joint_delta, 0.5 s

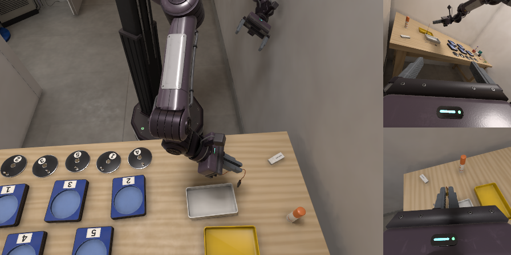R joints 84 11 116 58 73 -46 -8, 636 -459 992, 73 33 -60, 41 -91 0, 6. L joints 43 61 -87 95 0 49 -110, 431 88 998, 10 -99 -7, -90 -12 42, 110. Torso joints 846. Camera 671 -764 1621, -29 47 -84, 85 52 0

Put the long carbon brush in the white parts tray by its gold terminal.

R458623508319433533609494 L500500500499500501500500
